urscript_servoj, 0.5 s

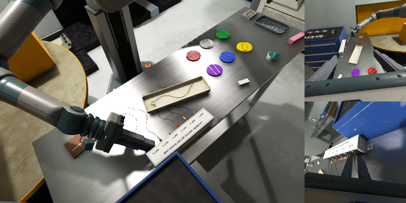R joints 65 70 -84 93 -65 19 20, 719 -396 32, 68 51 -52, -6 -68 -74, 15. L joints 59 32 -18 85 -70 96 -42, 646 162 293, -6 -92 -38, -100 4 5, 128. Torso joints 676. Camera 901 -471 600, -46 30 -84, 67 74 -10
servoj([1.1386, 1.2184, -1.4577, 1.6283, -1.1378, 0.3325, 0.3478]) # right
rq_move(224) # right
servoj([1.0271, 0.5507, -0.3056, 1.4910, -1.2160, 1.6781, -0.7294]) # left
rq_move(0) # left
set_torso([0.676])

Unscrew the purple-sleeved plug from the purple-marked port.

servoj([1.1914, 1.2220, -1.5212, 1.6470, -1.2175, 0.3137, 0.4145]) # right
rq_move(254) # right
servoj([1.0266, 0.5505, -0.3058, 1.4902, -1.2164, 1.6781, -0.7305]) # left
